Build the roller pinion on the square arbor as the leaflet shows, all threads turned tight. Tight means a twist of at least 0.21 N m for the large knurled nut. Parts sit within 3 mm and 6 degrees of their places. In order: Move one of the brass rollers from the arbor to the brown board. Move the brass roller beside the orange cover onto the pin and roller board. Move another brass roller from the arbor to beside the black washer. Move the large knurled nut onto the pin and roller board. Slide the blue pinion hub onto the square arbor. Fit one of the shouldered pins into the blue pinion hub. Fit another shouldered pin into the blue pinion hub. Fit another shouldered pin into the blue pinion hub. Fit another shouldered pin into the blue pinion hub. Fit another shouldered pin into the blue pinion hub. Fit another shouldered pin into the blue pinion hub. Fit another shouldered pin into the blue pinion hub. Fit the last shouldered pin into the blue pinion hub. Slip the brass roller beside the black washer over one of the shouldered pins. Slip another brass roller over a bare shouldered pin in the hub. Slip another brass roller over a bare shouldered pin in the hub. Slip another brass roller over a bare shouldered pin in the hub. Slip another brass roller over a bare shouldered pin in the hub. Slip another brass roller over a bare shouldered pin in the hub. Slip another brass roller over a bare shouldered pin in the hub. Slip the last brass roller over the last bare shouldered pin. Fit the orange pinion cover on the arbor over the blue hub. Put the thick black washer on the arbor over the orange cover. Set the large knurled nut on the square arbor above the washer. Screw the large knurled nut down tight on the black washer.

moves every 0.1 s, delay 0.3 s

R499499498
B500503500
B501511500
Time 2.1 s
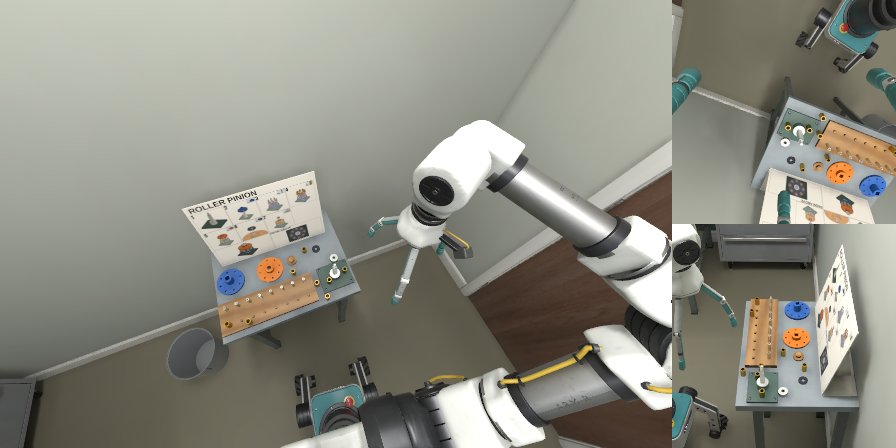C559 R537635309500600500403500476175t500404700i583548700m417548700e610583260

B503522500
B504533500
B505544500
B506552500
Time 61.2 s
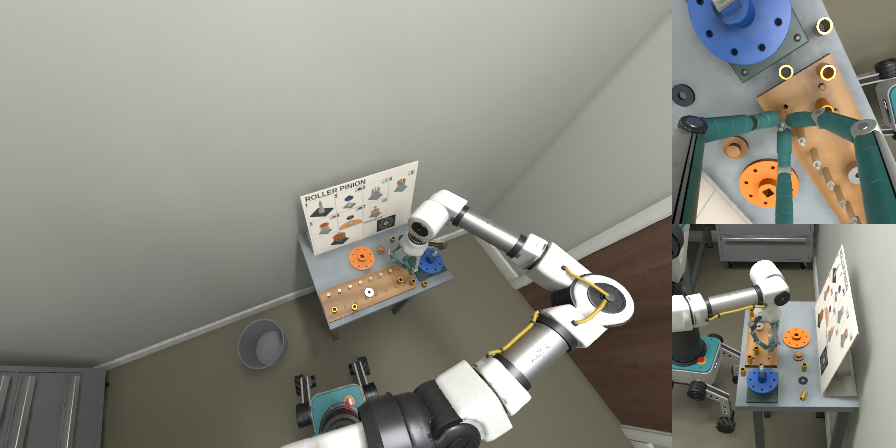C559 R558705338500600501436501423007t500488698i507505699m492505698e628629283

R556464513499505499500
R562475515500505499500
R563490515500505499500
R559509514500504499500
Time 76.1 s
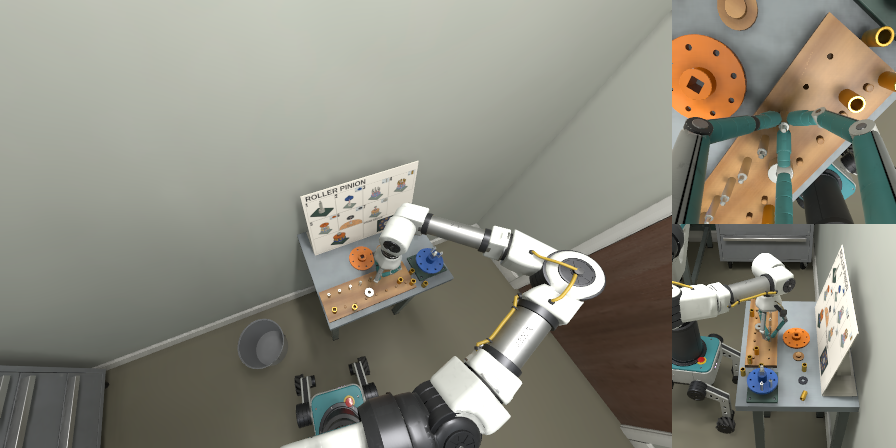C559 R539718330500600500547500412008t500490700i509505700m491505700e618627295

R504478500
R517468502m507496497
R533464505i492495497
R549464508
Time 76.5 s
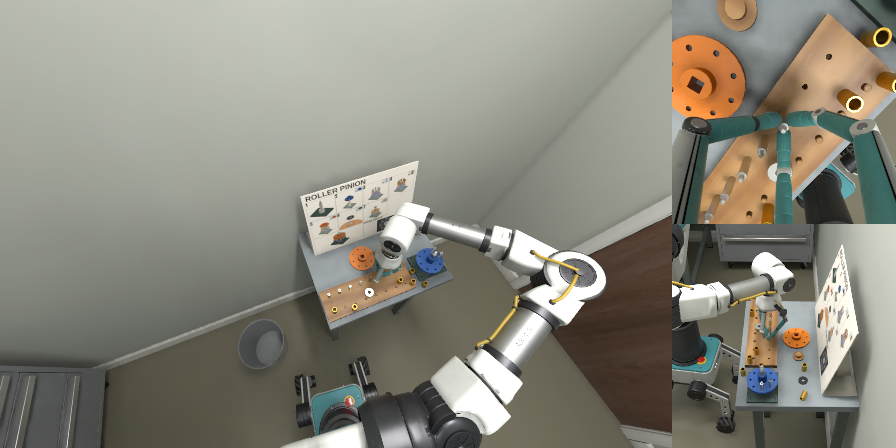C559 R539715330500600500547500412007t500491699i508505700m490505699e619626294

R558466509m508495497e533521463
R563469510t500506498i491495497m509495497e531527464
R564471510t500507498i490494496m510494496
R565472510t500508498i489494496
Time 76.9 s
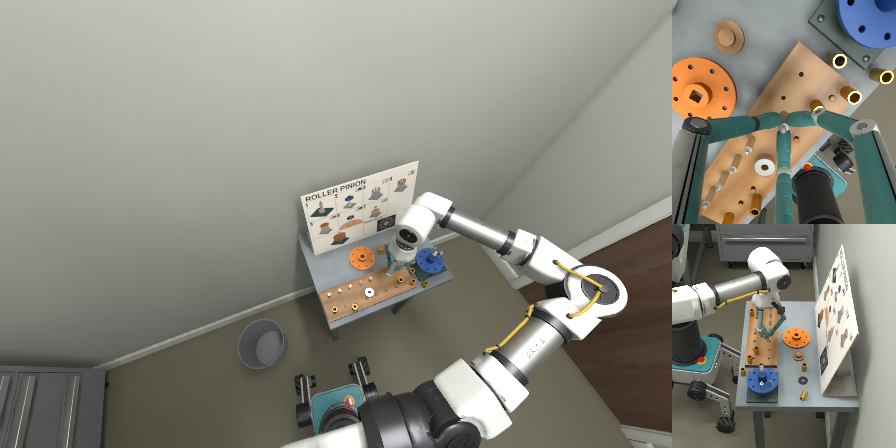C559 R552704333499600500547501412007t500491699i508505700m490505699e627629284

R564473510
R565480510
R564491510
R553513508
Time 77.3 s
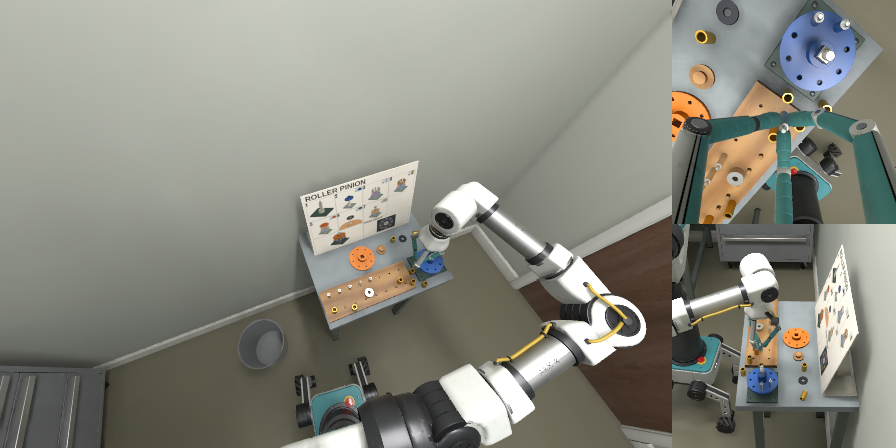C559 R573695336499600500547501412007t500491699i507505700m490505699e635637273

R539531506
R522539503
R510535501
R502522499
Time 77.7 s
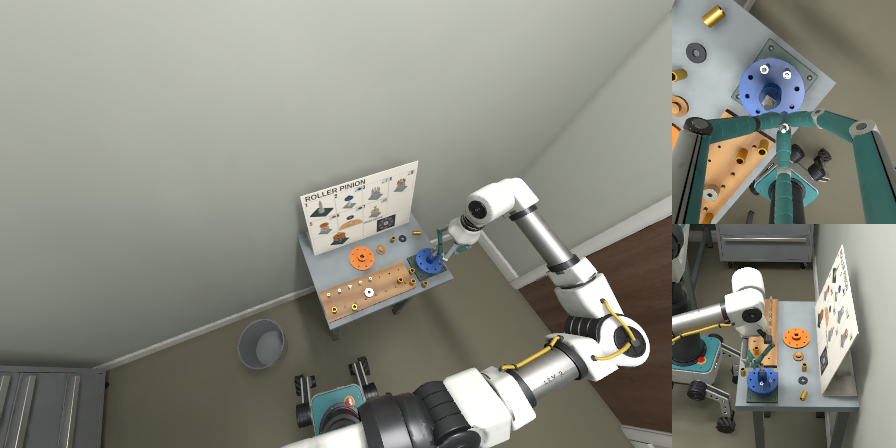C559 R591697340499600500547500412006t500491699i507505700m490505699e639645267

hold
hold
hold
hold
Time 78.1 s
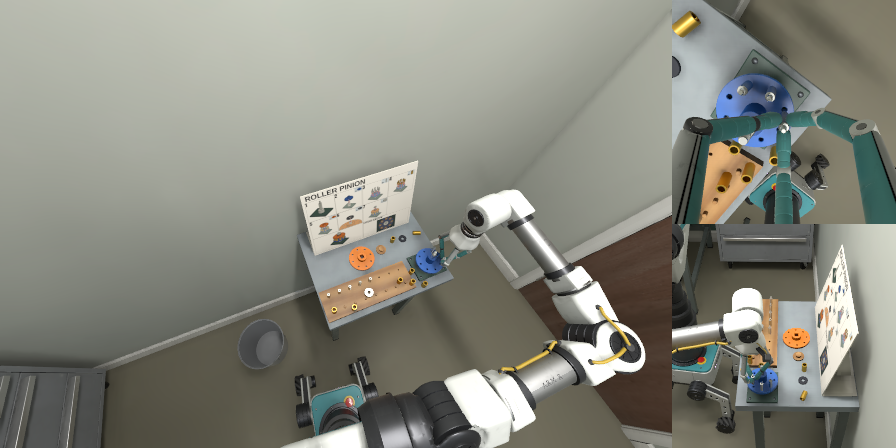C559 R594706340500600500547500412006t500491699i507505700m490505699e640648265

R500500499
R500502498
R500504498
R500505498
R499505499
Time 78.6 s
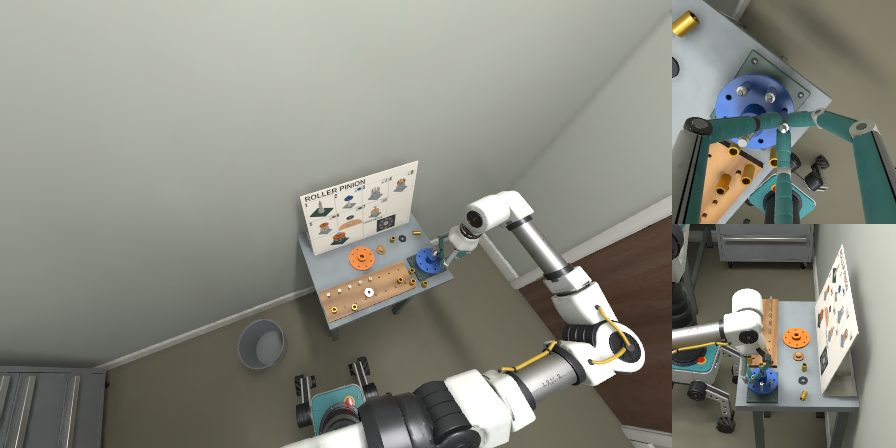C559 R594707340500600500547500412006t500491699i507505700m490505699e640649265

R499506499
R499506499
hold
hold
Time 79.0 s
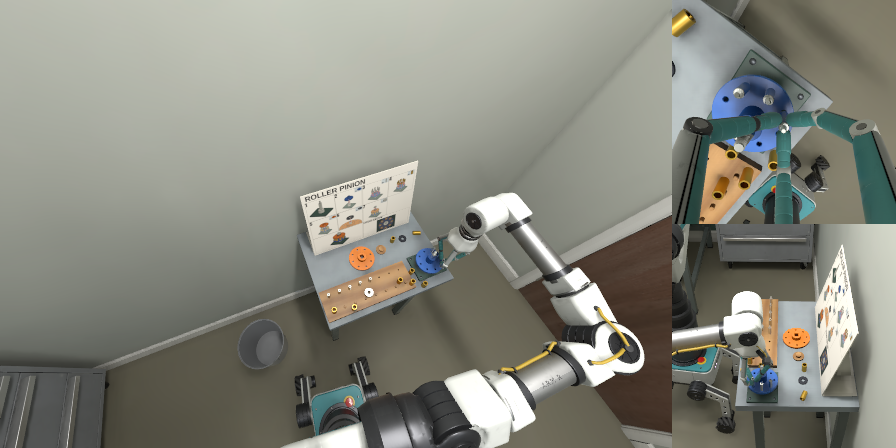C559 R594709340500600500547500412006t500491699i507505700m490505699e640649265

hold
Rt500506498i492495497m508496497
R500498499t500502499i497498499m503499499
Rt500499500i501500500m499500500
R499496499t500499500i501501500m499500500
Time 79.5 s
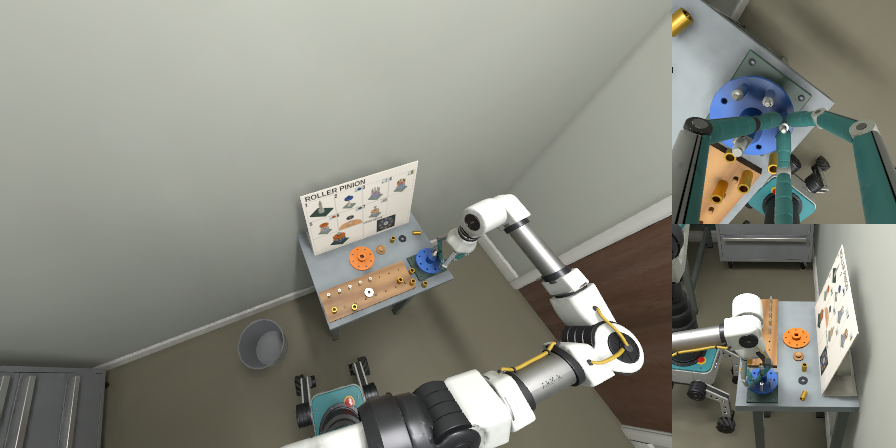C559 R594710340500600500547500412007t500491699i507505700m491505699e640649265

R499488498t500498500i501501500m498501500
R498477498500501500500t500498500i502501500m498501500
R497461498500502500500t500494500i506503500m495503500
R492449497500504500500m497502500
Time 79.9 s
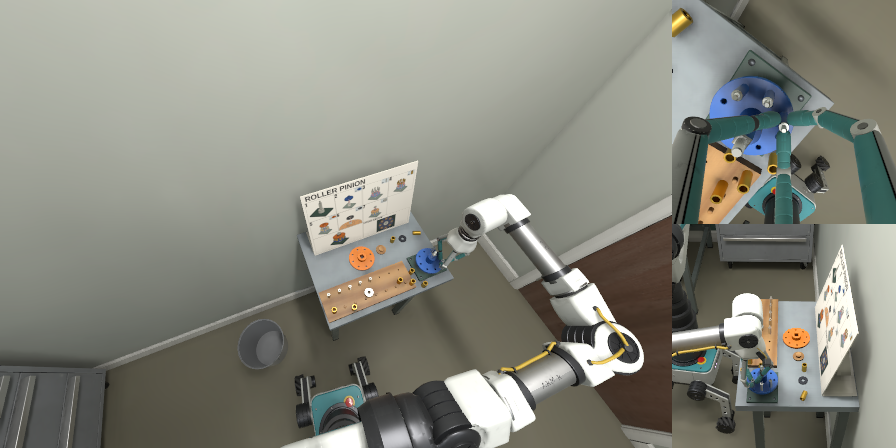C559 R594710340500600500547500412010t500489699i509506700m489506699e640649265

R477448495500506500500
R460457491500508500500e490474518
R445478488500508500500i500500499
R437498486500509500500
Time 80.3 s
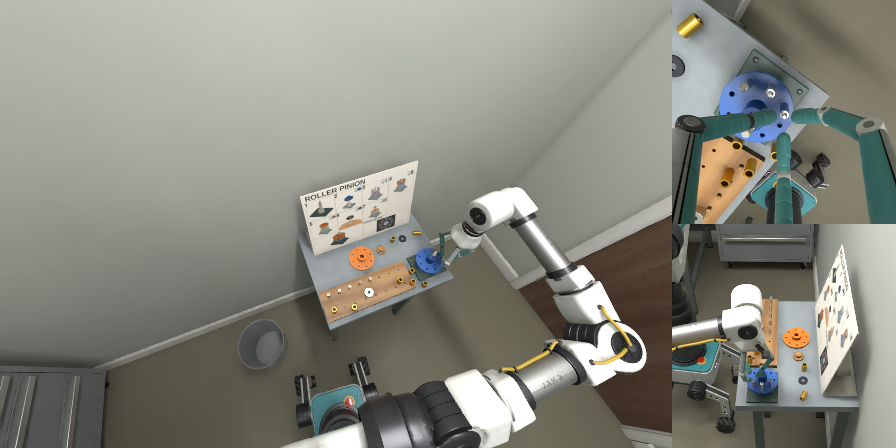C559 R593698340500600500545500411021t500483699i515509700m485508699e639644267

R434513485500509500500
R433519485500510500500
R433522485499510500500e480480529
R433523485499509501500
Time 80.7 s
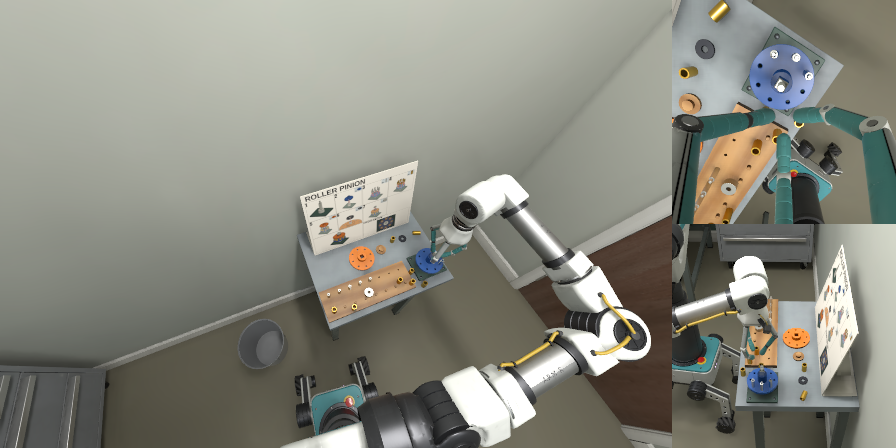C559 R576692337500600500536500407022t500483699i515509699m485508699e635636274

R433523485500509501500
R434523485500508501500
R436522485501508501500
R441523486500507501500e465486534
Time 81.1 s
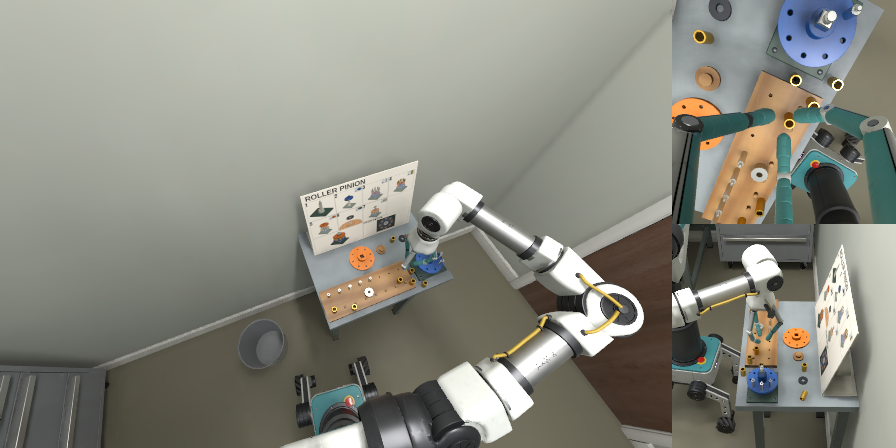C559 R555699332501600500526499403022t500483699i515509699m485508699e627628284

R454522489
R469520492500503501500
R483513495
hold
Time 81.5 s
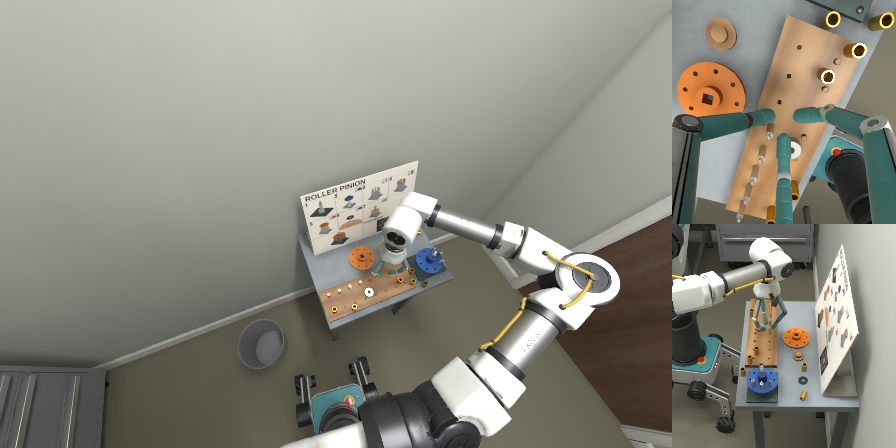C559 R536707328501600500518500402022t500483699i515509699m485508699e615621296

hold
hold
hold
R500506499
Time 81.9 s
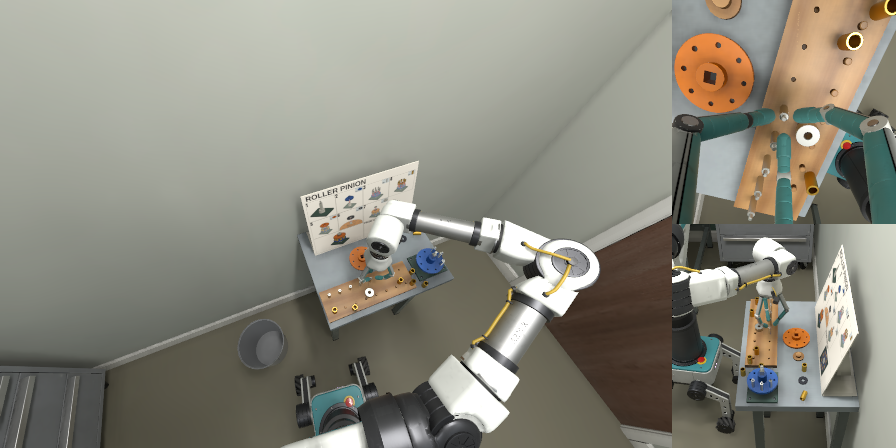C559 R530711326501600500516500401022t500483699i515509699m485508699e612620298

R500512499
R500517499
R499517499
R499512498
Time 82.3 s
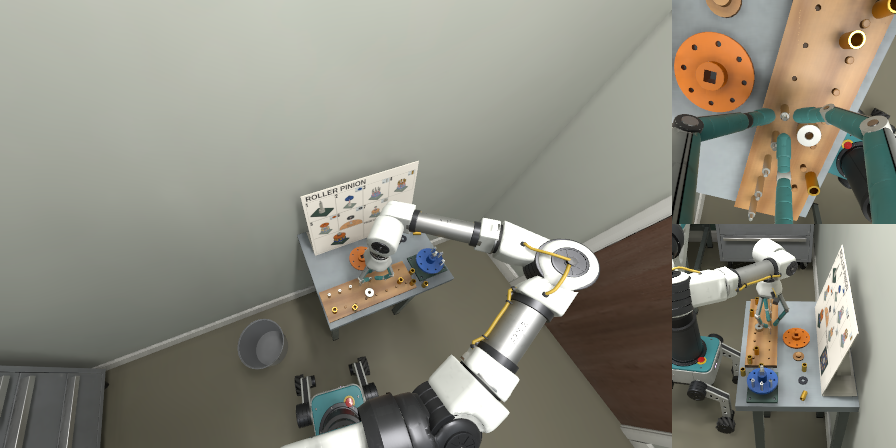C559 R530713327500600500516500401022t500483699i515509699m485508699e612621299

hold
hold
hold
R499499499t500503500i498499500m502499500
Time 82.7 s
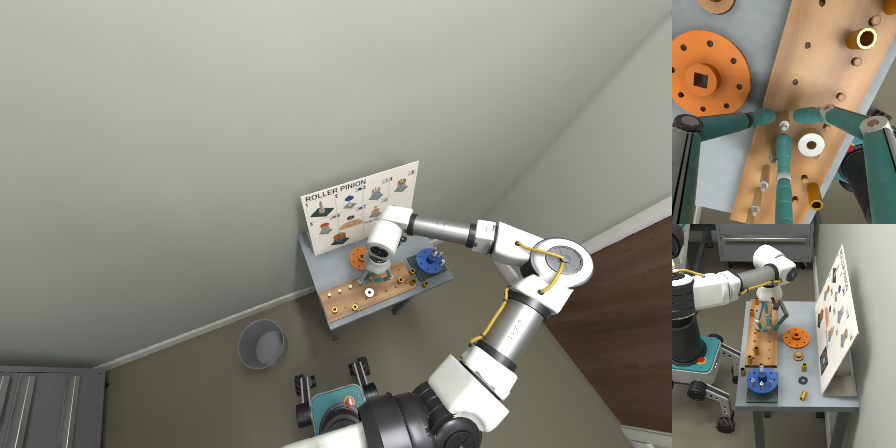C559 R530717326500600500516500401022t500483699i515509699m485508699e611622299

Rt500505500i496498500m504498500
Rt500505500m504498500
Rt500505500i496498500m504498500
Rt500505500i497498500m504498500
Rt500505500i497498500m504498500
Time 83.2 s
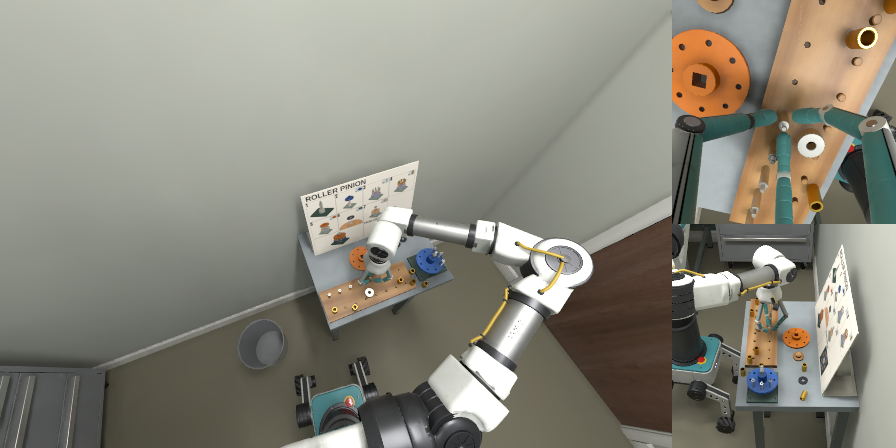C559 R530718326500600500516500401015t500487699i512507699m488507699e611622299

Rt500501500i499499500m501499500
Rt500504498i494496497m506496497
Rt500508496i489493495m511493495
Ri490494496
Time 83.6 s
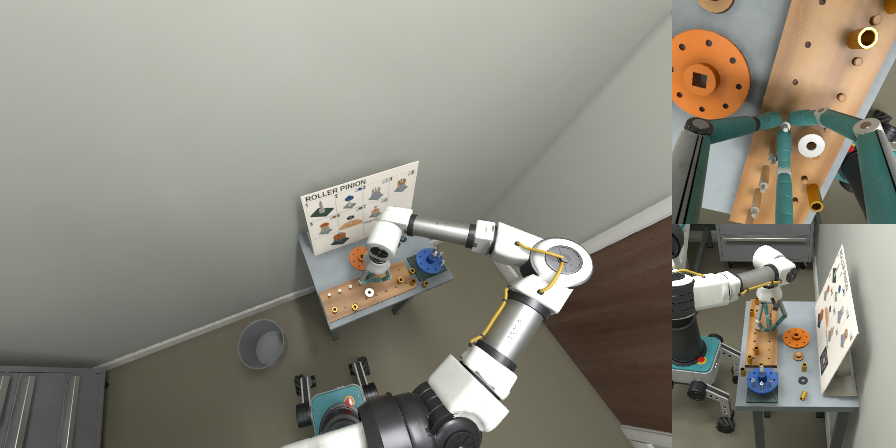C559 R530718326500600500516500401008t500491700i510506700m491506700e611622300

R499497499m510495496
R500489499
R502480500
R511469505500501500500t500507498m510494496e514500487
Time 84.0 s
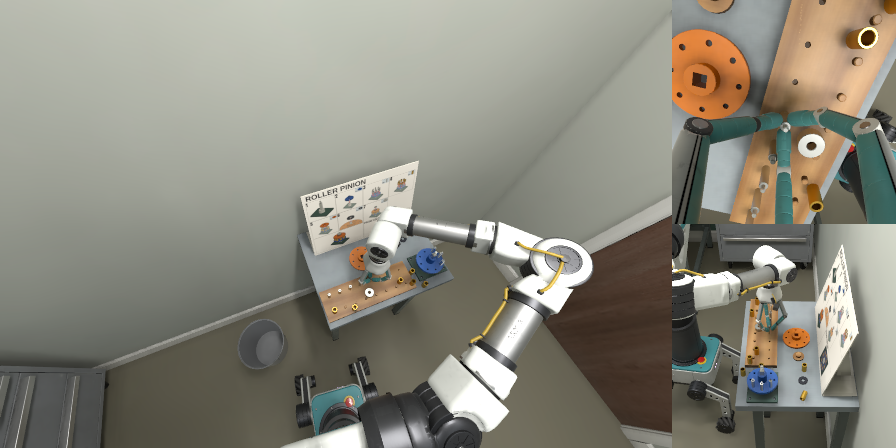C559 R530718326500600500516500401006t500492699i509505699m491505699e611622299

R523464511500502500500
R538467518500504500500
R549475523500504500500
R555483526500504500500
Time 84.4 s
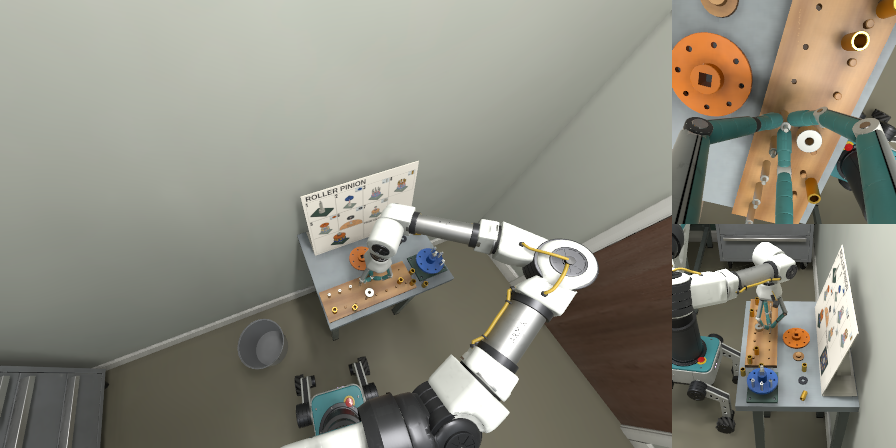C559 R532711327500600500515500401006t500492699i509505699m491505699e615621296

R558488528500505500500e529522474
R558490528500505500500e525523477
R559490528500505499500
R559491528500504499500
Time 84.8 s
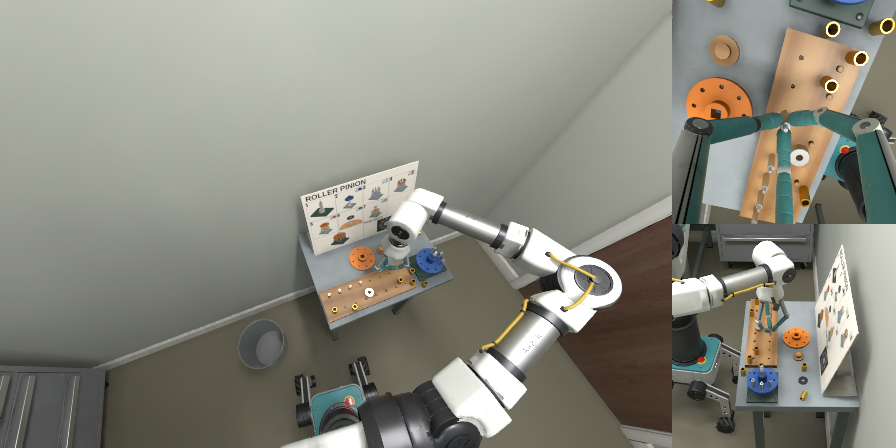C559 R547704335499600500511500401006t500492699i509505699m491505699e624626288

R558493528500504499500
R556499526500504499500
R550505524501504499500
R536513516
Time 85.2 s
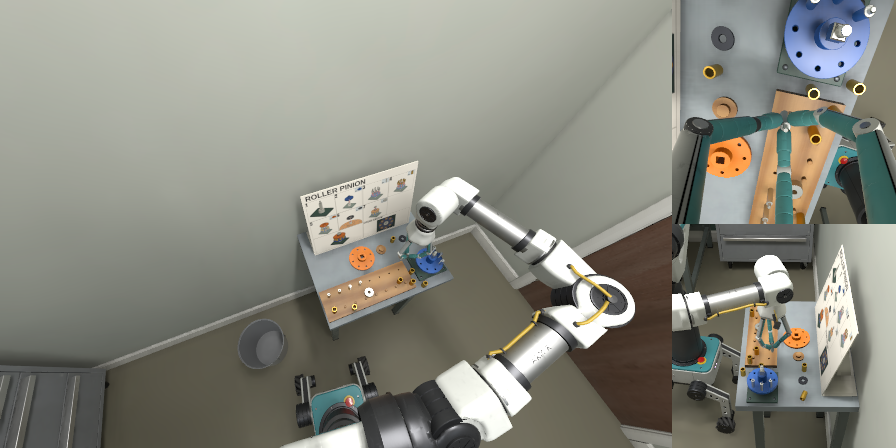C559 R566701345499600500506500400006t500492699i509505699m491505699e630631281

R520517509
R508514503
hold
hold
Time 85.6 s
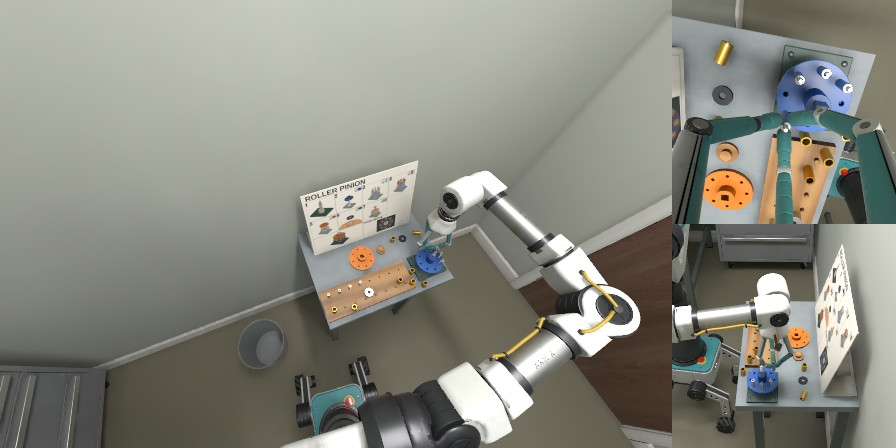C559 R581703352499600500502500400006t500492699i509505699m491505699e632635279

hold
hold
R499500498i490495496
R498501498
